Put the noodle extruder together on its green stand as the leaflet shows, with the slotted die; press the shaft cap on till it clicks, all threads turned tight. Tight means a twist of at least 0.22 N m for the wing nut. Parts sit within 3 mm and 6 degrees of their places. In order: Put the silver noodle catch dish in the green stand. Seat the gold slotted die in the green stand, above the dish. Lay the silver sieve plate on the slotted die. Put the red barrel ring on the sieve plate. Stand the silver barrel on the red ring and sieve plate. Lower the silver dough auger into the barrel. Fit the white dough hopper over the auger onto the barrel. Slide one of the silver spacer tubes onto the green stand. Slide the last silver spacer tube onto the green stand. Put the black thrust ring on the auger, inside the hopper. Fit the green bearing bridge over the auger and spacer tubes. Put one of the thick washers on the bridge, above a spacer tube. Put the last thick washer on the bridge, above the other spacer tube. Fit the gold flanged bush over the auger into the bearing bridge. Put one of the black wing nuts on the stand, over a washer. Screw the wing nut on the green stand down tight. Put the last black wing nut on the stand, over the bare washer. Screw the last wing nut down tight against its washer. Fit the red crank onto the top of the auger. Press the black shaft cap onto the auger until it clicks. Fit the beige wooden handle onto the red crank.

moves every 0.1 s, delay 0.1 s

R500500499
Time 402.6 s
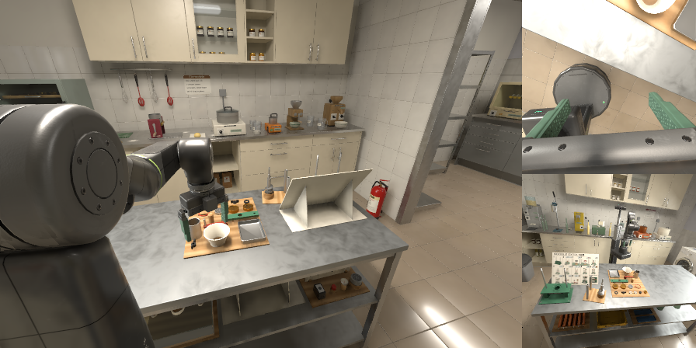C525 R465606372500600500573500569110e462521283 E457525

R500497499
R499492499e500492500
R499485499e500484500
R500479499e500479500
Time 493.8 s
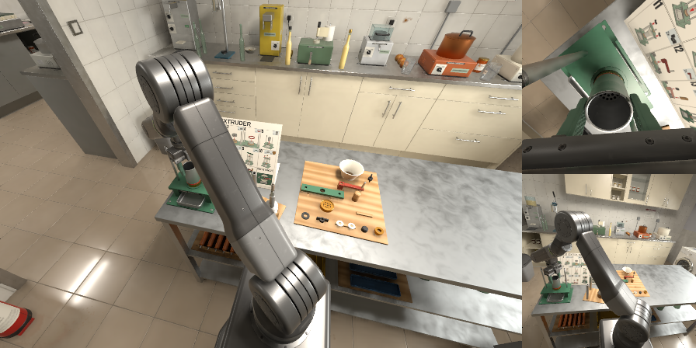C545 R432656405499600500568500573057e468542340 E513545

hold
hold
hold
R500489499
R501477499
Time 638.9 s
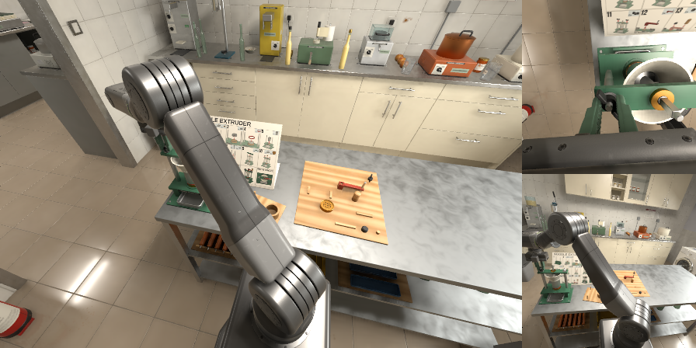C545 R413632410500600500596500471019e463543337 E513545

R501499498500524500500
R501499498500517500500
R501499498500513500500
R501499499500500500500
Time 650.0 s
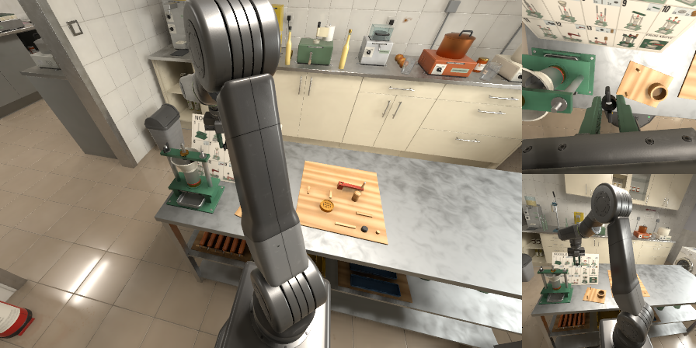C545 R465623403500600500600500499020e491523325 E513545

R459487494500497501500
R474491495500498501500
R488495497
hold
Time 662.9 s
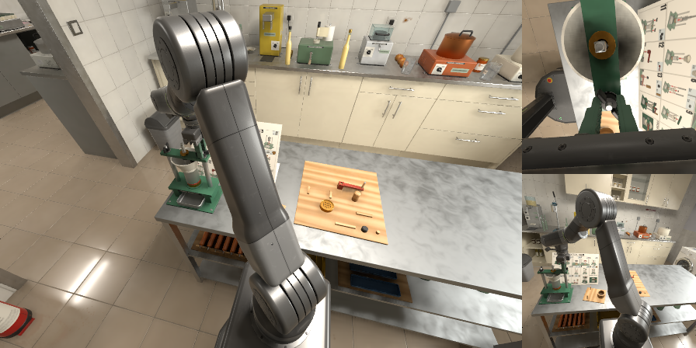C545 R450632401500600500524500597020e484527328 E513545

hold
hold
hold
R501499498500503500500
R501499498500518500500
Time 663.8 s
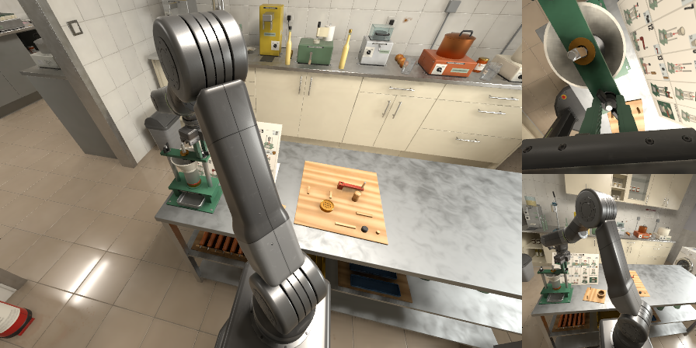C545 R450632401500600500567500574019e484527328 E513545

R501499498500543500500
R501499498500543500500
R501499498500540500500
R501499498500525500500
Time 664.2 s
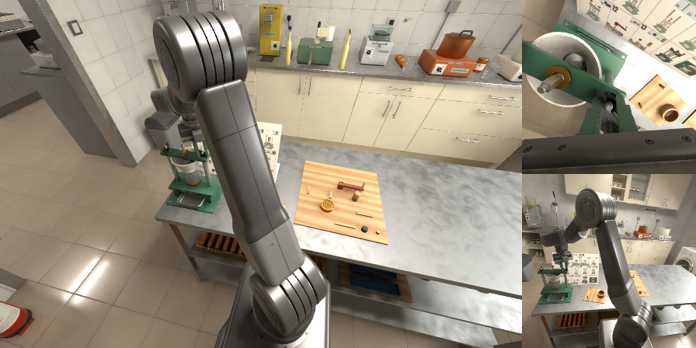C545 R450632401500600500598500520019e484527328 E513545

hold
R501499498500502500500
hold
hold
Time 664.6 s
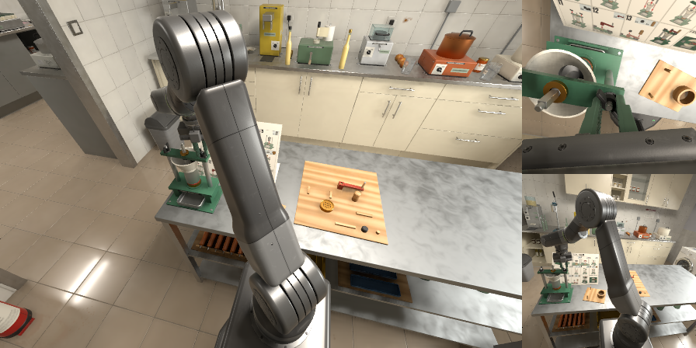C545 R450632401500600500600500506019e484527328 E513545

R501499498500512500500
R501499498500523500500
R501499498500527500500
R501499498500528500500
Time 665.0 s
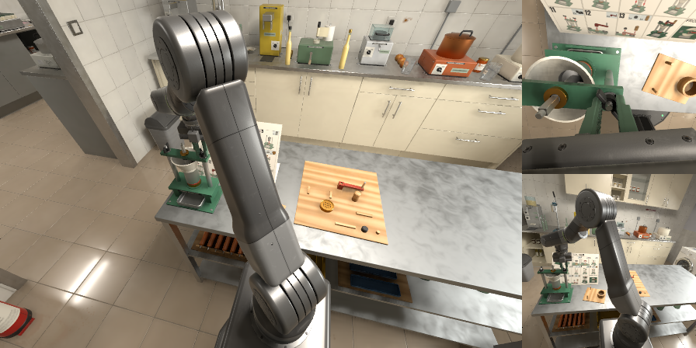C545 R450632401500600500599500484019e484527328 E513545

R501499498500529500500
R501499498500528500500
R501499498500528500500
R501499498500529500500
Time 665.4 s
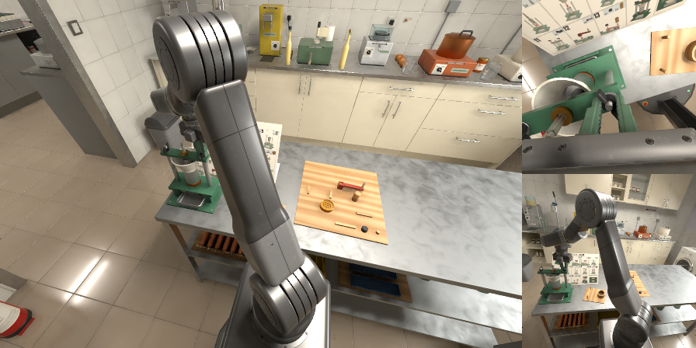C545 R450632401500600500584500445019e484527328 E513545

R501499498500529500500
R501499498500529500500
R501500498500529500500
R501500498500528500500
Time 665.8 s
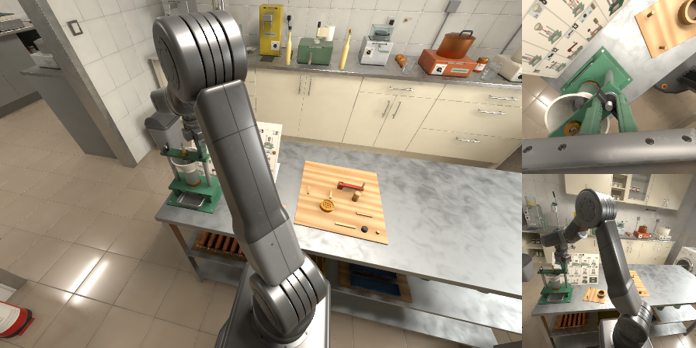C545 R450632401500600500555500416019e484527328 E513545

R501500498500522500500
R501499499500499500500
hold
hold
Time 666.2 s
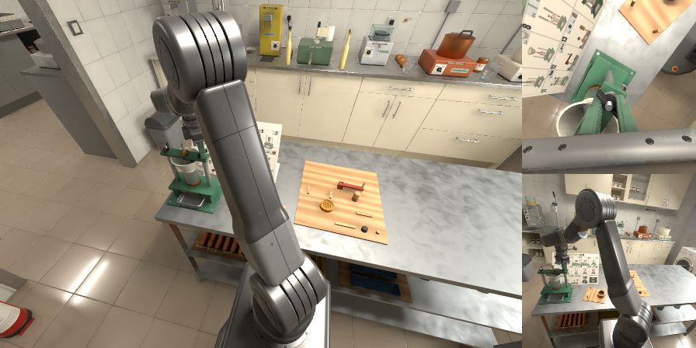C545 R450632401500600500542500409019e484527328 E513545

hold
hold
R500499499500500500521
hold
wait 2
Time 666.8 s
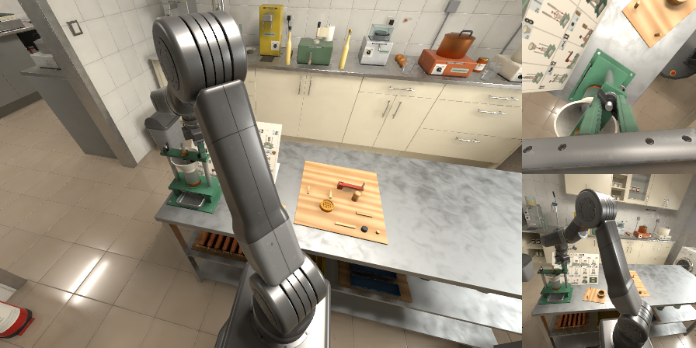C545 R449632401500600500543500410040e484527328 E513545

hold
hold
R502489498
R502477499
R507467499
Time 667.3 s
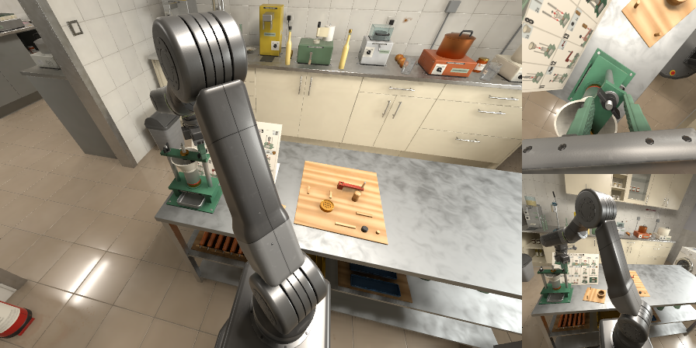C545 R450629401500600500543500410040e485526326 E513545

R513466500500501500500
R525476501500503500500
R536491502500505501496
R548505503500507501500
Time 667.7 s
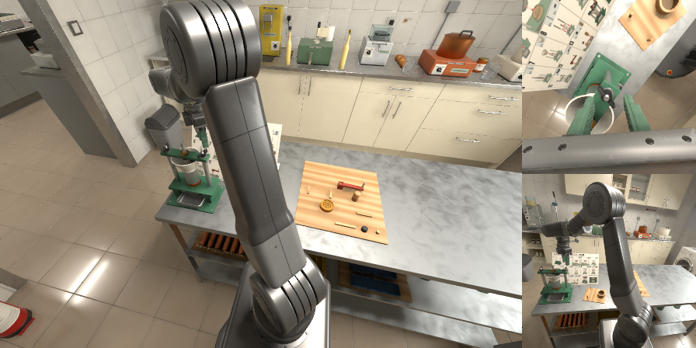C545 R457617402500600500540500408040e492522323 E513545

R557515503500508500500
R561519503500508500500
R561520503500508500500
R561520504500508500500
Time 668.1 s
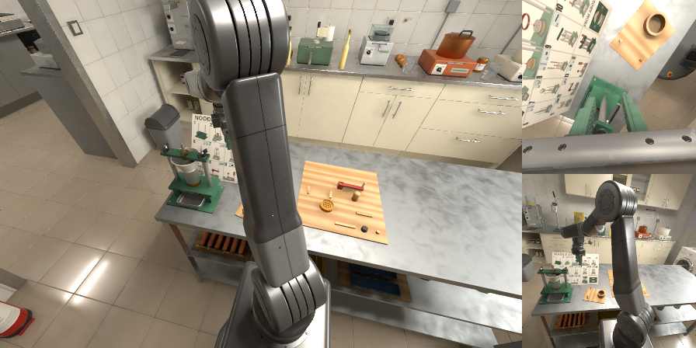C545 R482624403499600500529500404036e500521324 E513545

R562520504500508500500
R562520503500508500500
R562520503500509500500
R561520504500509501500
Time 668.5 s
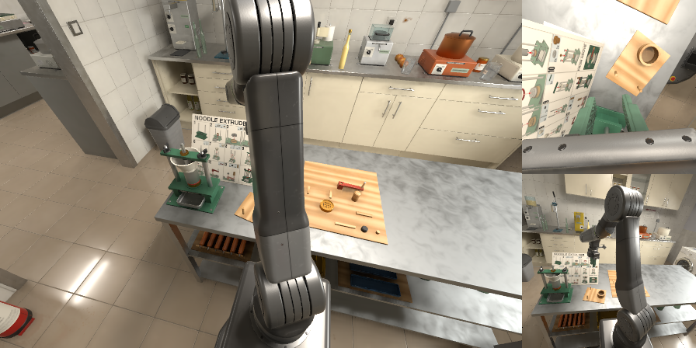C545 R508633405498600500517500401036e509522330 E513545

R561520504500508501500
R561521504500508500500
R561520503500508499500
R561520504500508500500
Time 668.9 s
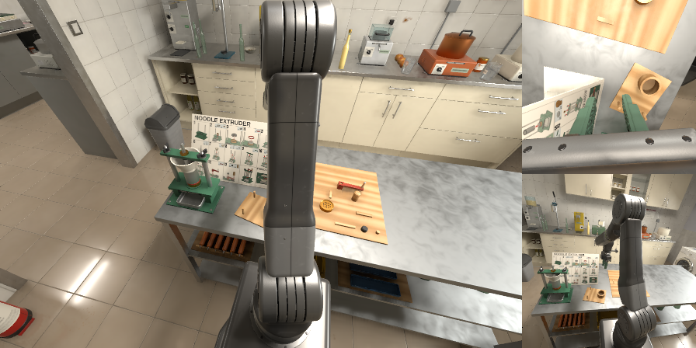C545 R535642407496600500504500400036e520527338 E513545

R561520504501508500500
R561520504501508500500
R561519503500508500500
R561520504500509500500
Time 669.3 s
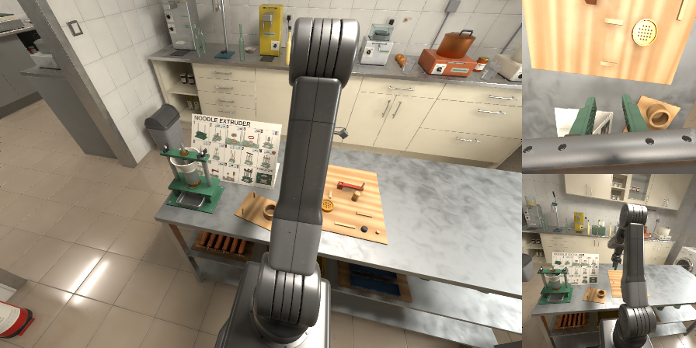C545 R561651409495600501492500400036e534534347 E513545

R559520504501509500500
R555520504501507500500
R549522503500506500500
R538530502500505500500
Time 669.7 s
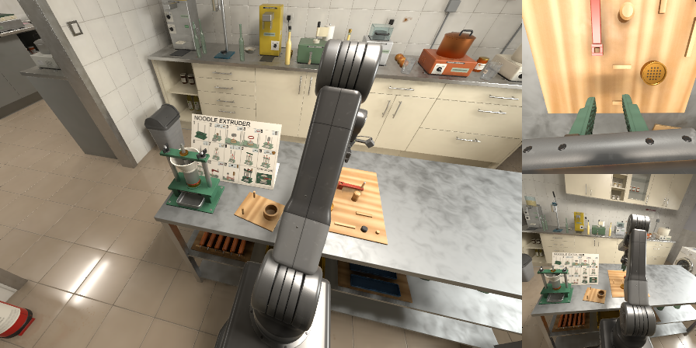C545 R586661411494600501480500402036e549544354 E513545

R526536501500504499500
R514533501
R504525500
R500513499
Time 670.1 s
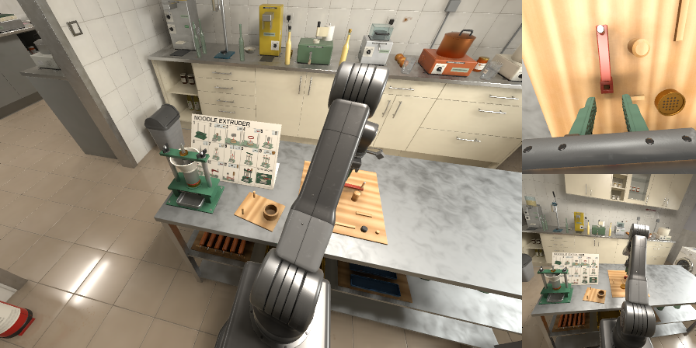C545 R596675412494600501475500403036e555554359 E513545

hold
hold
R499499500
hold
